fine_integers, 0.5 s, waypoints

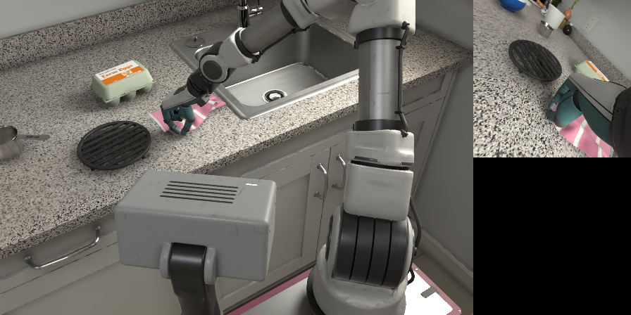R 833 -11 926, 1 1 -100, 75 66 1, 0, tips 16 38 121, 17 54 122, 6 43 67, -10 41 59. Camera -6 271 1625, 65 -34 -68, -49 -87 -4
83278,-1060,92620,12953,28559,146,0,1596,3838,12143,1685,5418,12228,625,4321,6662,-1006,4084,5886

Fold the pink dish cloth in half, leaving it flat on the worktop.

83495,-902,92429,12961,28553,145,0,1577,4754,11951,1761,4571,12044,630,4434,6322,-1007,4220,5623
